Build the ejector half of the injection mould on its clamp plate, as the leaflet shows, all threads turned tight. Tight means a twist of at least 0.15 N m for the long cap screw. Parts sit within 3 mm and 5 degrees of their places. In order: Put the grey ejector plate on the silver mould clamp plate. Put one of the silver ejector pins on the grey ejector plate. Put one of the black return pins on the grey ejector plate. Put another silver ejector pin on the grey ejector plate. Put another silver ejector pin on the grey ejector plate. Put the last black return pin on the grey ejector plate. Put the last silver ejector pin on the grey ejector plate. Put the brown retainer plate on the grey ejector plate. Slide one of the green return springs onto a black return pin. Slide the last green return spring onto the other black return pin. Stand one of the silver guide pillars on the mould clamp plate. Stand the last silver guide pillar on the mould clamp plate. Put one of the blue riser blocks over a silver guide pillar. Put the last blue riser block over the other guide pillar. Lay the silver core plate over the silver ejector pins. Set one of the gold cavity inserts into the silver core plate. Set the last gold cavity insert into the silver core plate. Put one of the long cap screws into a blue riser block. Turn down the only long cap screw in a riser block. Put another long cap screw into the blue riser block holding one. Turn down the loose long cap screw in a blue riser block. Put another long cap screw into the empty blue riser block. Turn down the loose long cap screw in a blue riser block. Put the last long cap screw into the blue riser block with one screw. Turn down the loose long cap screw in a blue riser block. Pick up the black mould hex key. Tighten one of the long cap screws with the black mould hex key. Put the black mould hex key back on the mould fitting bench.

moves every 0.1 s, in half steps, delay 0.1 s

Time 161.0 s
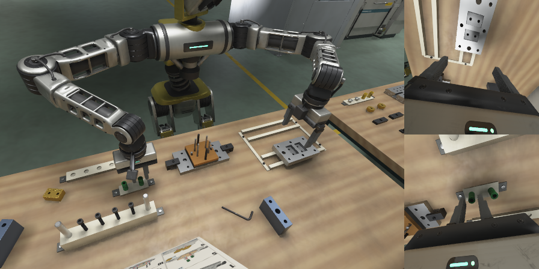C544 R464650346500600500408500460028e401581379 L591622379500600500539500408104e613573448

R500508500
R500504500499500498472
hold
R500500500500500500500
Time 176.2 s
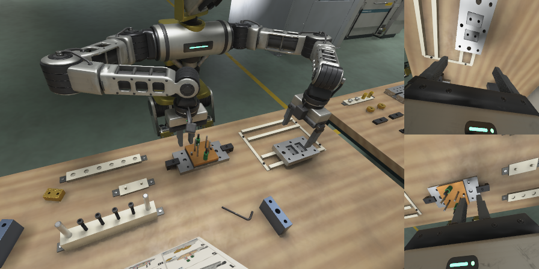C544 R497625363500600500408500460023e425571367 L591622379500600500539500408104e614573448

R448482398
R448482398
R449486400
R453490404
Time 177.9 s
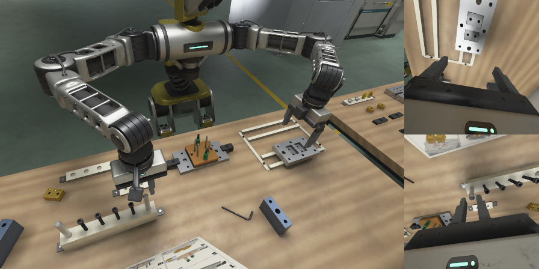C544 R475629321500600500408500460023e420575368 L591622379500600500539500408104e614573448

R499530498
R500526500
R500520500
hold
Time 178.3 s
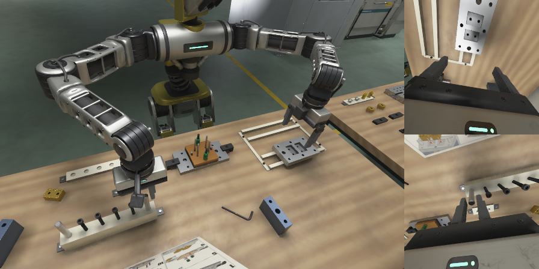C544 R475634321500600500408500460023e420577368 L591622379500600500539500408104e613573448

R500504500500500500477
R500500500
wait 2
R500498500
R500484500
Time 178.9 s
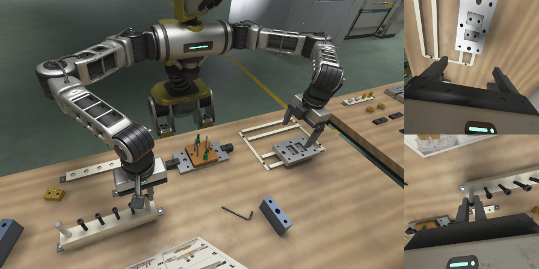C544 R475634321500600500408500460013e420577368 L591622379500600500539500408104e614573448

R500464500
R500440500e500474503
R501426502e504466502
R509426511e508464501
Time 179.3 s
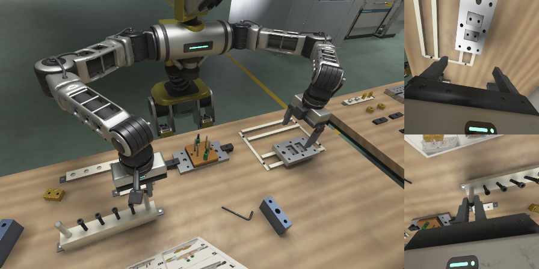C544 R475628321500600500408500460013e420574368 L591622379500600500539500408104e614573448

R520434525e510470500
R539446548
R556460568
R568474584
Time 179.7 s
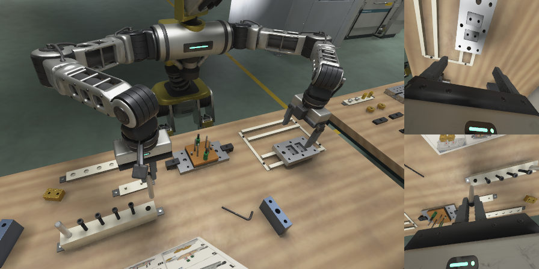C544 R479614326500600500408500460013e421568368 L591622379500600500539500408104e614573448

R575480591
R576484593
R577486594
R577486594e553476493
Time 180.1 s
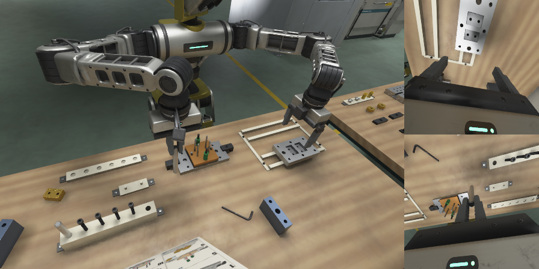C544 R494609345500600499408499460013e427565367 L591622379500600500539500408104e614573448

R577486594e560474495
R576484593e567474497
R576486593e575476500
R572490588
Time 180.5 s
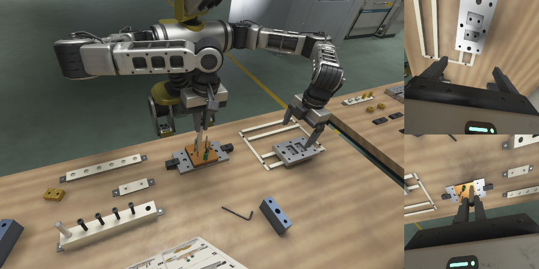C544 R511606365500600500408499460013e440560366 L591622379500600500539500408104e613573448

R564500582
R551518562
R535538543
R519562523
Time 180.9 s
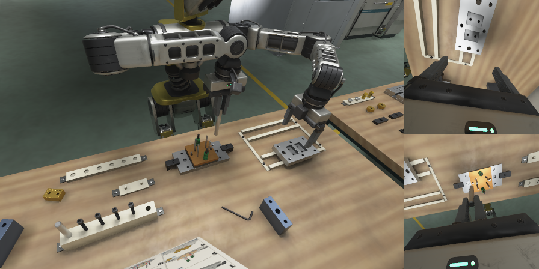C544 R525606382500600499408500460013e455557366 L591622379500600500539500408104e613573448

R508576509
R501580502
R499572498e502528493
R499554498
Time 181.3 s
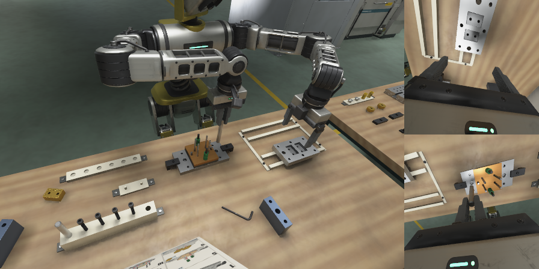C544 R527621385500600500408500460013e458564365 L591622379500600500539500408104e613573448

R500534500
R498516501
R500504500
hold
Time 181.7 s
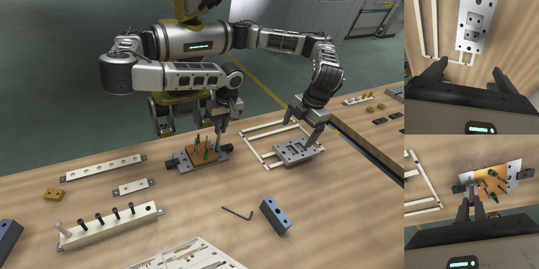C544 R527630385500600500408500460013e458567364 L591622379500600500539500408104e614573448

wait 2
R500502500
R500506500
R500510500
R500510500
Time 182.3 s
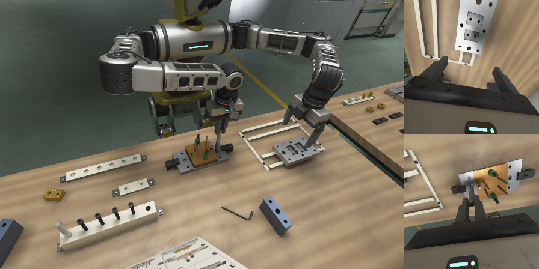C544 R527631385500600500408500460013e459568364 L591622379500600500539500408104e614573448

R500510500
R500508500
hold
hold
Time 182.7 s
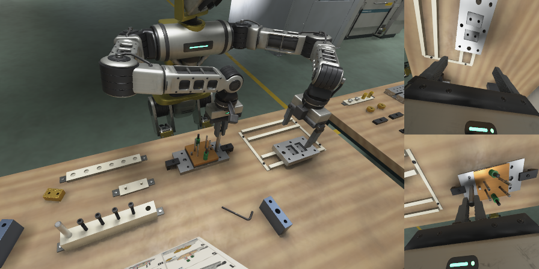C544 R527633385500600500408500460013e459569364 L591622379500600500539500408104e614573448

hold
R500504500
R500508500
R500510500
R500508500
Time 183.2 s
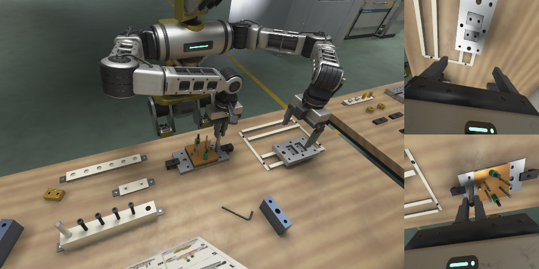C544 R527634385500600500408500460013e459569364 L591622379500600500539500408104e614573448

R500506500
hold
hold
R500502500500500500510
R500502500500500500508
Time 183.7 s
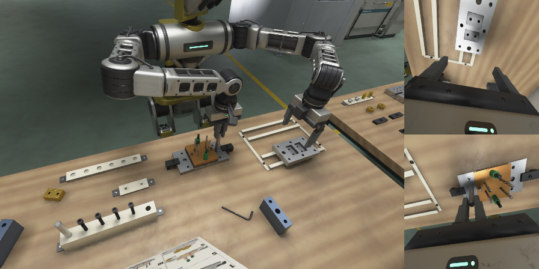C544 R527635385500600500408500460013e459570364 L591622379500600500539500408104e614573448

hold
hold
R500490500
R500474500
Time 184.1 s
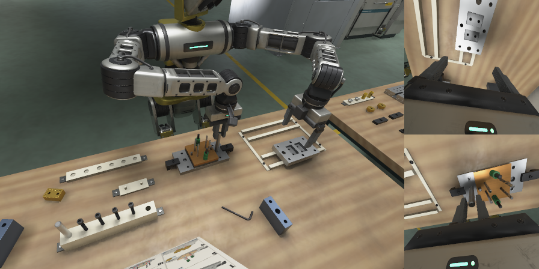C544 R527635385500600500408500460021e459570364 L591622379500600500539500408104e614573448

R495458494500502500500
R483446485500504500500
R463448468500508500505
R440462448500514500500
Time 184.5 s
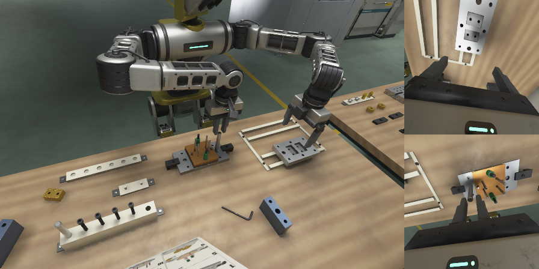C544 R526627383500600500408500461021e456566364 L591622379500600500539500408104e614573448

R422478432501518502500
R410488421500520500500e400500507
R405494418500522500500e399506513
R403496419500522500500e406510517
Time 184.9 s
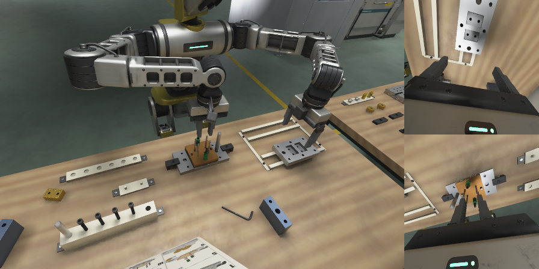C544 R508621368501600500403501475026e433565365 L591623379500600500539500408104e614573448

R405498418500522503500e417508521
R406498417498522501500
R406496417500522500500
R405496418500522500500
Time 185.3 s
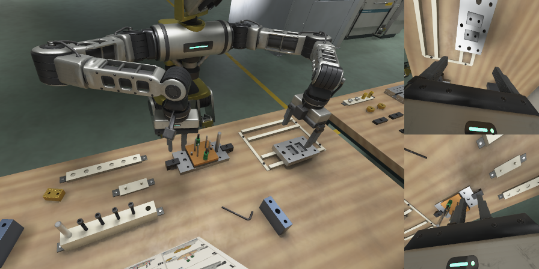C544 R487620350500600500400500491026e416568371 L591623379500600500539500408104e614573448

R405496418500522503500
R405496418498522501500
R406496419500522500500
R405496418500522500500e480498514
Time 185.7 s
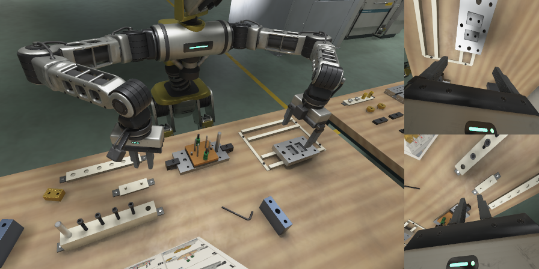C544 R467620333500600500400500507026e407571375 L591622379500600500539500408104e614573448

R406496417498522501500
R406494417498522501500
R407498418498522501500
R410500421498522501500
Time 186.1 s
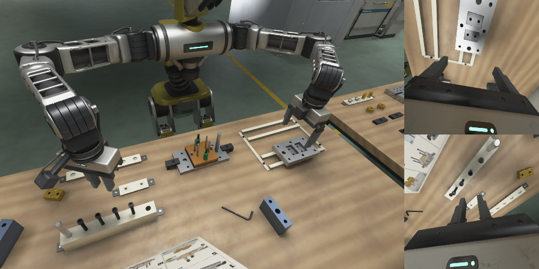C544 R446619316501600501403500524026e407571375 L591622379500600500539500408104e614573448

R420510431498518501500
R439524444498514501500
R461534462498510501500
R482534478
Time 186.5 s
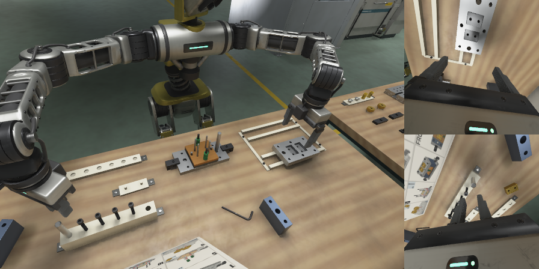C544 R430622303501600501407500536026e412573372 L591622379500600500539500408104e613573448

R495524491
R500510497498500501500
hold
hold
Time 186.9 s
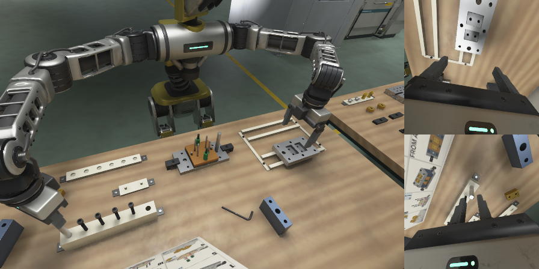C544 R429626301500600500407500537026e413574371 L591622379500600500539500408104e614573448

R500500500
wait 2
R501510502
R501522502
R500530500
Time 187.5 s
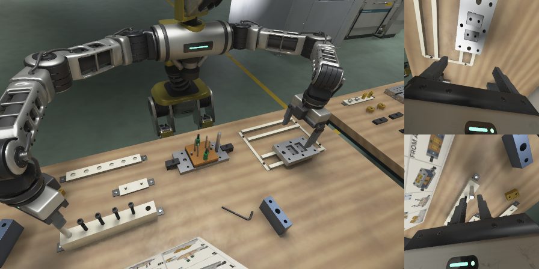C544 R429628301500600500407500537026e412575371 L591622379500600500539500408104e613573448

R500530500
R500526500
R500520500
hold
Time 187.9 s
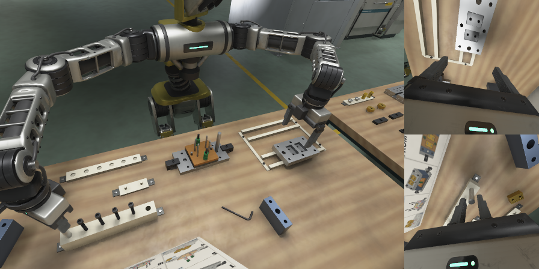C544 R429633301500600500407500537026e412577371 L591622379500600500539500408104e613573448

R500504500500500500474
hold
hold
hold
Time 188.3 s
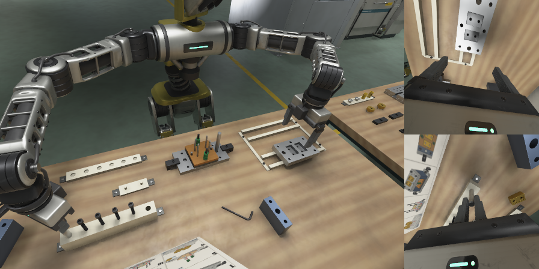C544 R429634301500600500407500537013e412577371 L591622379500600500539500408104e613573448

R500496500
R500482500
R500462500
R500440500
R501426502
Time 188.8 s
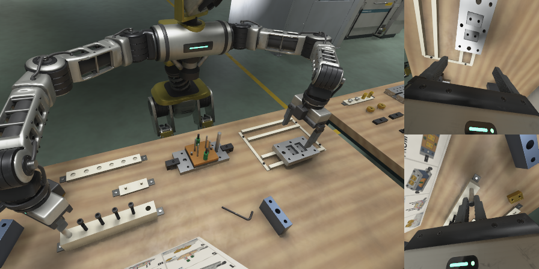C544 R429629301500600500407500537013e412575371 L591622379500600500539500408104e613573448

R510428512
R520440528
R535460552e463480525
R551478572
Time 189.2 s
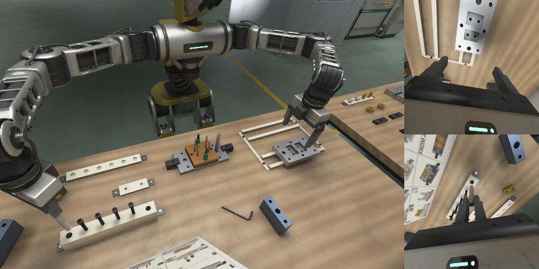C544 R431617304500600500407500537013e411571373 L591622379500600500539500408104e613573448

R564494587
R570504598
R573508603
R575510604
